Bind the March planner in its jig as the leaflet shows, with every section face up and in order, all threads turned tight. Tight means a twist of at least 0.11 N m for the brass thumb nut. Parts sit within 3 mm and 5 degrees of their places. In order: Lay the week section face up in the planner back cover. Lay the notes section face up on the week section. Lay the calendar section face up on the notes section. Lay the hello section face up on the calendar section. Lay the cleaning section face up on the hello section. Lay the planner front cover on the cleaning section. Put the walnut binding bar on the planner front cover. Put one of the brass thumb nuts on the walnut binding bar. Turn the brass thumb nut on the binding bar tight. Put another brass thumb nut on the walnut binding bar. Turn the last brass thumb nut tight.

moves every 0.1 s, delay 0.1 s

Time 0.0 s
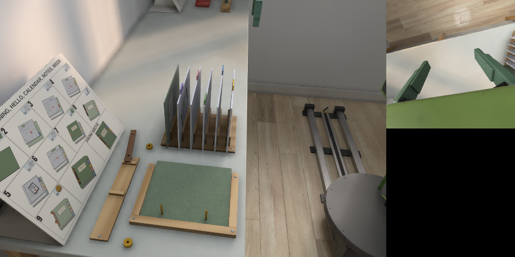C540 R559605537500600500489500401104e629458500

hold
B500498501
B500494504
B500488508
B499482512
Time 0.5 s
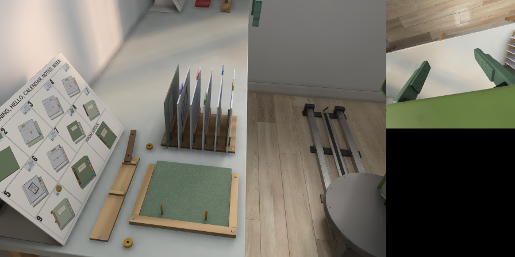C540 R559605538500600500489500401104e629458501

B499476516
B499470520
B498465524
B496460528
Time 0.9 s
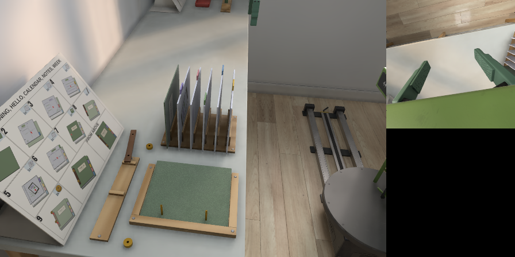C540 R556605540500600500495500400104e629458506

B495454531
B494449534
B493445536
B490441539
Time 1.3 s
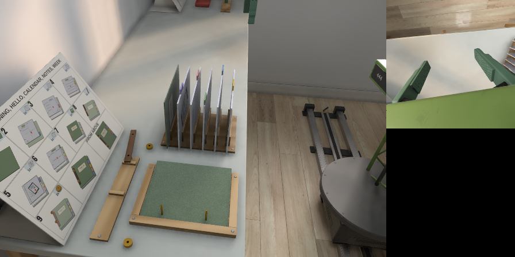C540 R554605544500600500504500400104e629458517

B487438541
B485435543
B483432545
B480431546
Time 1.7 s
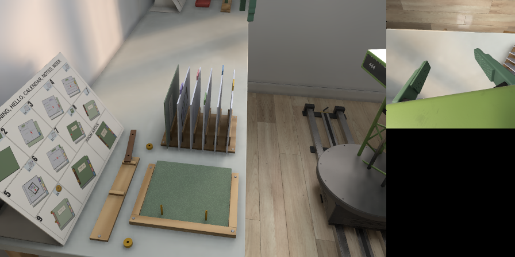C540 R552605550500600500516500401104e630458532

B476430547
B474430547
B472431548
B469433547
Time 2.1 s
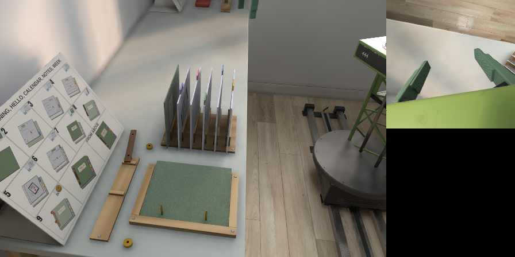C540 R554605557500600500530500405104e632458549

B467435547
B466437546
B465440544
B464444542
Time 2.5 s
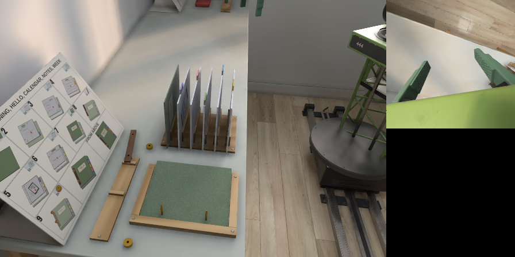C540 R559605563500600500543500410104e637458566

B464448541
B465453539
B467457536
B469462533
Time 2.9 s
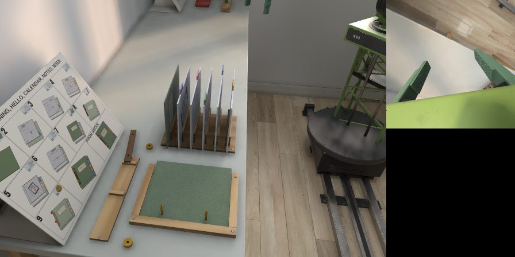C540 R566605568500600500553500415104e643458581

B471467530
B473471526
B476475523
B480480519
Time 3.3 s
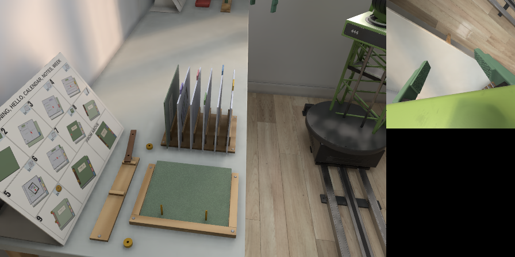C540 R573605572500600500560500420104e648458592

B484484515
B489489511
B493493507
B497497503
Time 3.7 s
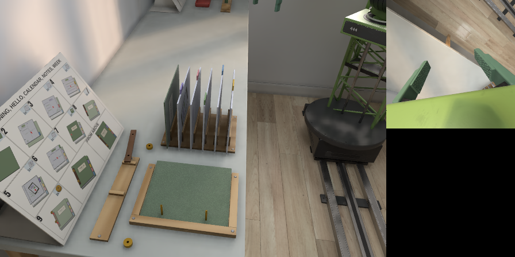C540 R576605574500600500564500423104e651458598

hold
hold
hold
hold
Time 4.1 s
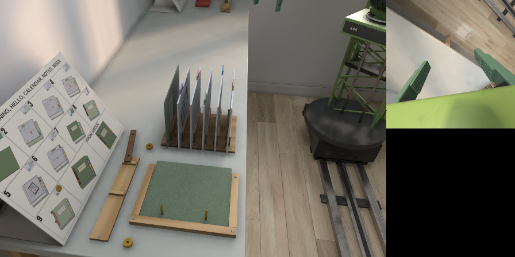C540 R576605573500600500564500423104e652458598

R494502493501499503460
R487504486502497507460
R478506477503495513460
R472507470502494517460
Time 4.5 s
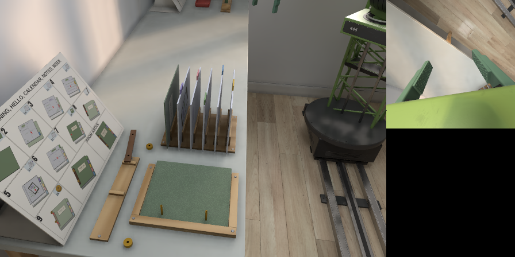C540 R572606570493600502566506425087e651458596

R471510458497492519460
R473513450492489520460
R479514446489488519471
R483516443486487517500
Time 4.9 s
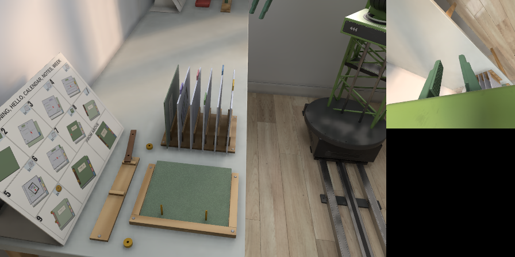C540 R561611551467594494571521433030e649461587

R479518442484487517500
R474519444482488518500
R468518441480488518500
R463514438478487517500
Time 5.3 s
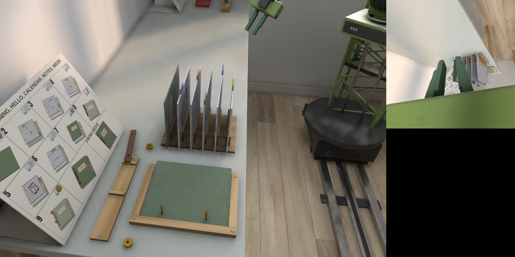C540 R551619527449579466577525441022e641469578

R464509436476486512500
R471506435475485507500
R476503433475482502500
R478502433476480499500
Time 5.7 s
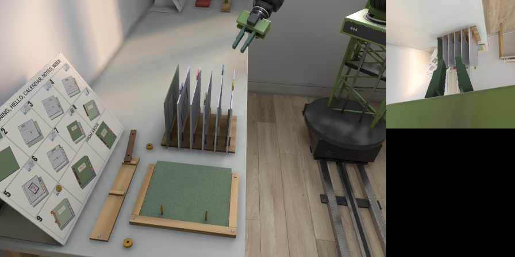C540 R536622496452552429587516453022e619490568

R477501437478478498500
R477500442480477497500
R479500455484481497500
R484501469489486498500
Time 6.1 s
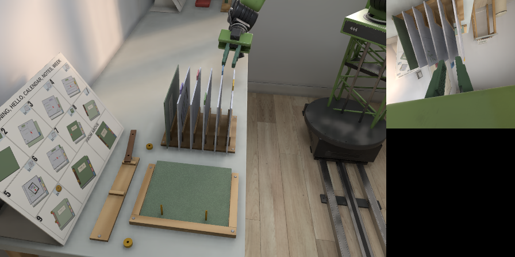C540 R527623472479531407598502478022e604511562

R491499483494491499500
hold
hold
hold
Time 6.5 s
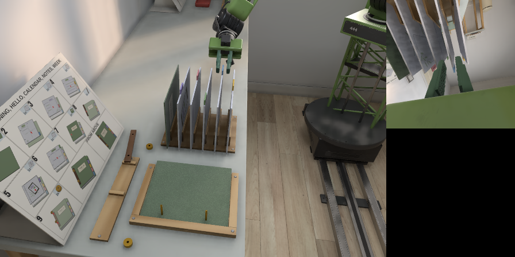C540 R525623468487527405599500486022e600517560

hold
hold
hold
hold
R499502490
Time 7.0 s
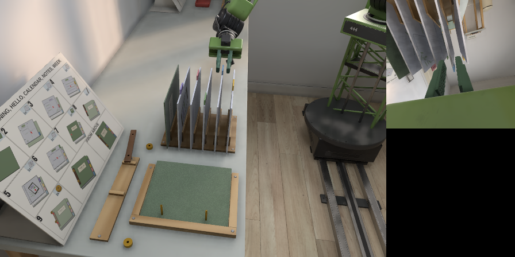C540 R525622468487526404599500486022e600517560

R497505480
R497507476
R497506480500500500478
R498503488
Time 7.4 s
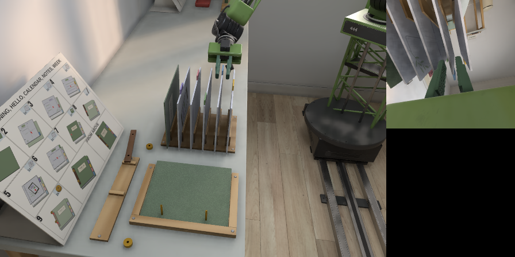C540 R524625459487526404599500486020e600521555

R499501495
hold
hold
hold
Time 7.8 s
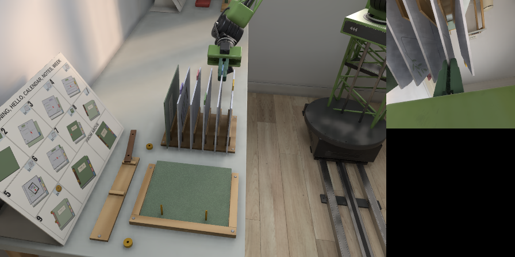C540 R523625458487527404599500486004e600522554

hold
R499489496
R499478491
R498462484
R497453478499501500500
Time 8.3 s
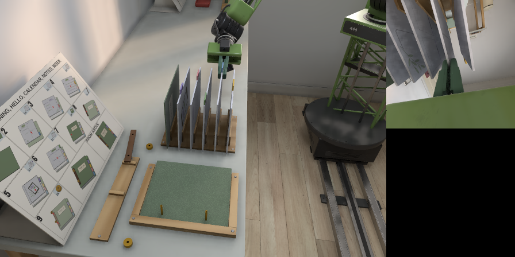C540 R523621456487527404599500486003e601520554

R496445472497503500500
R495443469495507499500
R494447467491513498500
R493451466488518497500
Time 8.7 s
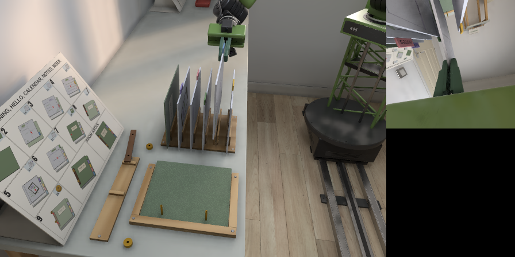C540 R521599445482524404598498482003e609511551

R493462469487520496500
R494471474487520496500
R495478478487520496500
R495484479486520495500
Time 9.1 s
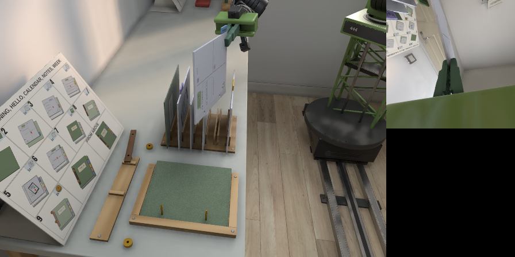C540 R519581432458509410590488457003e619506543

R495490480485519495500
R495499479485519494500
R496506478483519492500
R498514477481518491500
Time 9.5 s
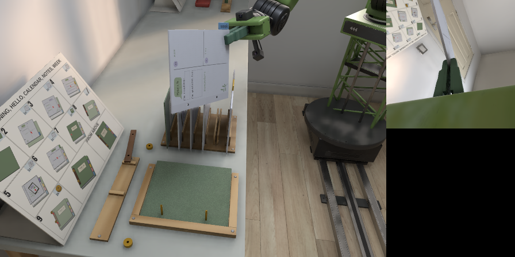C540 R516577423435496424573470439003e626508532

R498523477480517490500
R498533477479516489500
R499539477478515488500
R500547477478513488500
